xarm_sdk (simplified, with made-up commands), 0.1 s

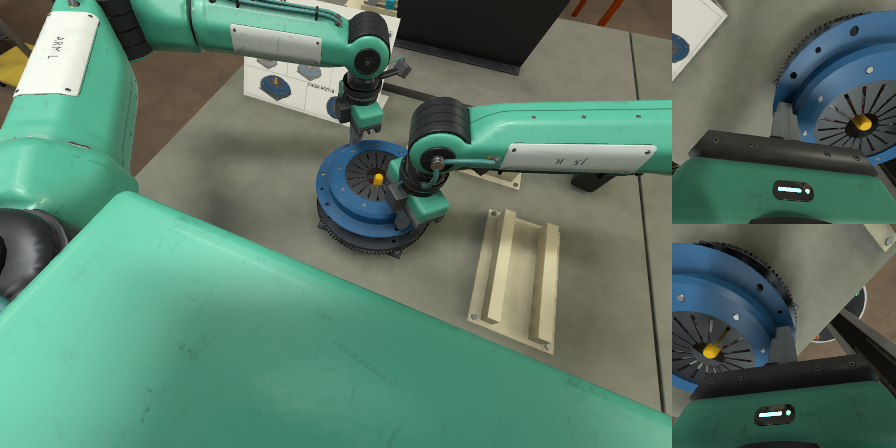R 400 13 934, -4 0 -100, -72 -69 3, 0. L 552 168 936, 0 3 -100, -72 -69 -2, 0. Base. Camera 118 27 1396, 43 19 -88, 40 -92 0
right.set_servo_cartesian([399.6, 12.7, 934.1, 178.5, 1.3, -46.2])
right.set_gripper_position(0)
left.set_servo_cartesian([551.6, 168.4, 936.0, -178.7, 1.2, -46.0])
left.set_gripper_position(0)
base.move(0.0, 0.0, 0.0)

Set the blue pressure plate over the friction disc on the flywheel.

right.set_servo_cartesian([406.1, 20.1, 937.3, 180.4, 1.1, -46.1])
left.set_servo_cartesian([543.6, 157.9, 937.9, -180.1, 0.6, -46.5])
